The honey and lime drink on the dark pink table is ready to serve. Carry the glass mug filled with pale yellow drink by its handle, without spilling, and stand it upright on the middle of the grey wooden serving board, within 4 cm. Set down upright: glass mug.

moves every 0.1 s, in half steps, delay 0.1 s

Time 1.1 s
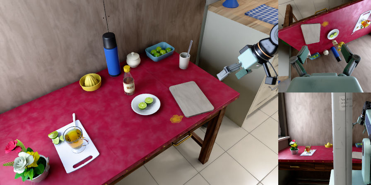C544 R573631398453586520417465458096e610592366

hold
R492502498
R475506494
R447514486496506500500
R414520479492512503500
R386528472486524504500
R367532468477538505493
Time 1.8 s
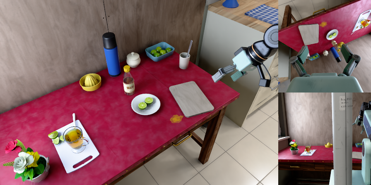C544 R567633396454586519416464460096e605594365

R360534465471552506500
R356534465465562508487
R356534462460570508500
R355534464459574509494
R355534464456576509500
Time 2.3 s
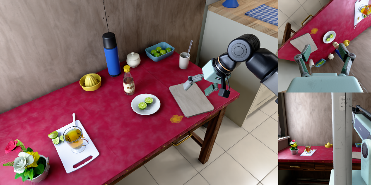C544 R540639390456588518410456496083e581597362

R354534462459578509495
R355536464458578508500
R356536462459578507494
R355536464459578507500
R355536464461580506495
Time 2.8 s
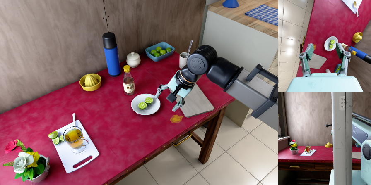C544 R513646383460591514425459552065e554601360

R355536464461580506500
R356538465463580504497
R356540465463580504500
R357544467463580504500
R358546469464578503500
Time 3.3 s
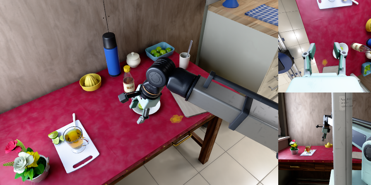C544 R488652377464592512460473588057e527605358

R359550470466576502500
R364554474472566501500
R369558476478554502500
R384562480484538501500
R399562485489524502500
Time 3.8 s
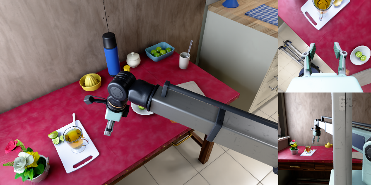C544 R458663371467594508511495599057e499612356

R420558493
R440550498
R462538500
R478524502500502500500
hold
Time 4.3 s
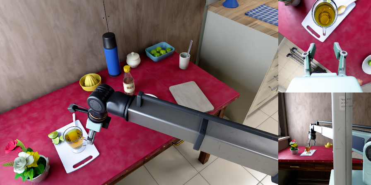C544 R443673370468594507522500598057e484621356

hold
hold
hold
R496504500
R491512501
R482524502500504500500
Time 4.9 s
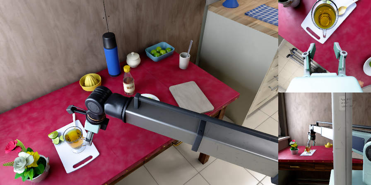C544 R442675370468594508522500597057e483623356

R474536504500508500489
R467546507500512500500
R461552510500512500474
R461552510500510500500
R465552508500506500494
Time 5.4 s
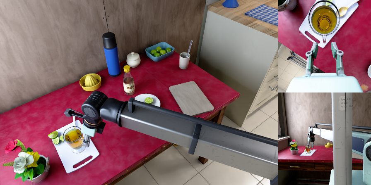C544 R437681371468594509527500596034e478628356

R474542507
R482530504
R490518504
hold
hold
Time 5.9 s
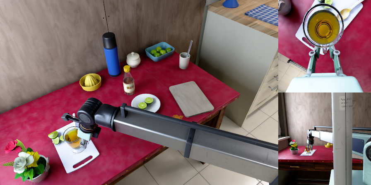C544 R432689372469594510530500596028e473635357

R500500500500500500472
R500500500
hold
hold
hold
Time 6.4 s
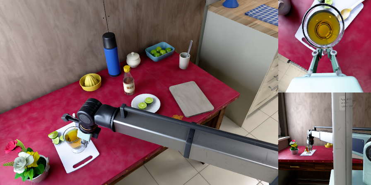C544 R432689372469594510530500596015e472635357

hold
R500498500
R500490500
R500480500
R500472500
R500466500
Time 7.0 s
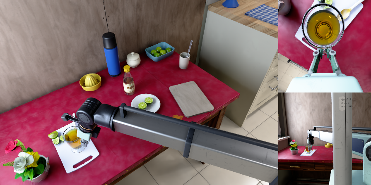C544 R431688372469595510530500596010e472635357

R500474500
R500480500
hold
R500492500500500504500
hold
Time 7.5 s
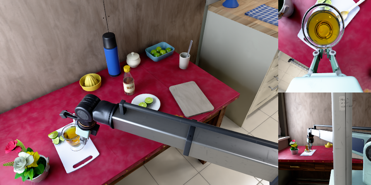C544 R431685372469595510530500596010e472631357

hold
hold
hold
hold
hold
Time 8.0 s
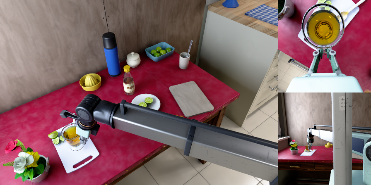C544 R431684372468594510530500596010e473631357

hold
R506490501
R513482506
R530468514
R544456522
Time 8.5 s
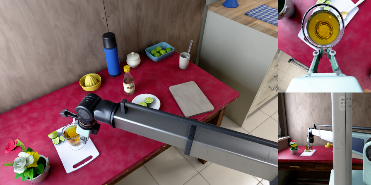C544 R432683373468594510530500596010e473630358

R563452529501502502500
R575452538501504502500
R588456542500508500500
R594462545500510500500
R600472546500514500500
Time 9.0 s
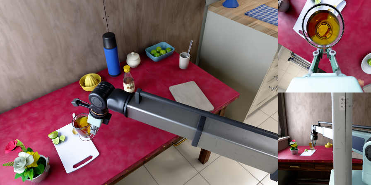C544 R445675379468594510532500595010e484624362

R608480548501516502500
R614486551501520502500
R624490555501522502500
R628494557501524502500
R630496558501526502500
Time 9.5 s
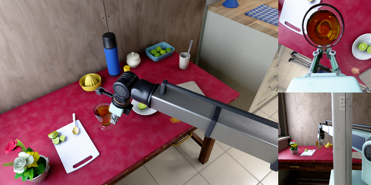C544 R466672389470594514543500590010e503621368

R630496558500526500500
R630496558500526500500
R630498560500526500500
R630498560501526502500
R630498560501526502500
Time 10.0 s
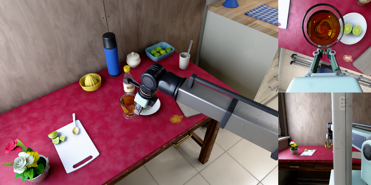C544 R491672400473594519557501582010e525620374

R630496560503526501500
R630496560502526499500
R629498559502526499500
R630498560500526500500
R628498562501526502500
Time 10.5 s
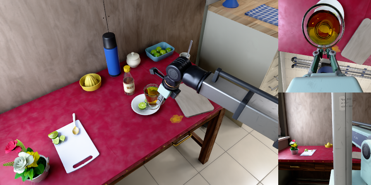C544 R516672411477594523571500571010e545621381

R624498559501526502500
R619498558503524501500
R611502553502520499500
R606506552502516499500
R598516547
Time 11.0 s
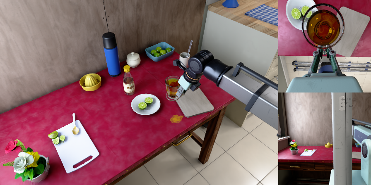C544 R537672422480594526580500560010e564621388

R591522544501508502500
R581532539
R569538535
R557544528
R548548524
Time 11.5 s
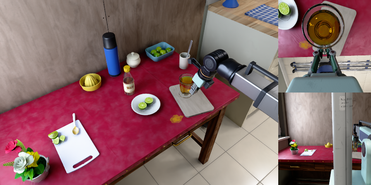C544 R554677430481594527583501555010e578625394

R537548517
R526544512
R516532507
R509522504
R506512501
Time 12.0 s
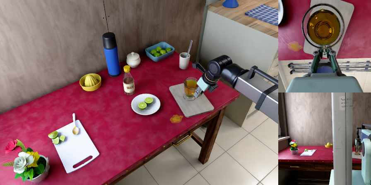C544 R561687434481594527583501555010e584633397

hold
hold
hold
hold
R500498500501500502500
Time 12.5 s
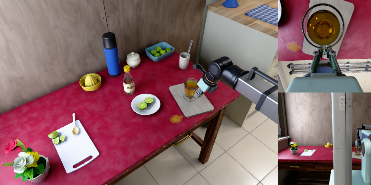C544 R561688434481594528583501555010e585634396

hold
hold
hold
hold
hold
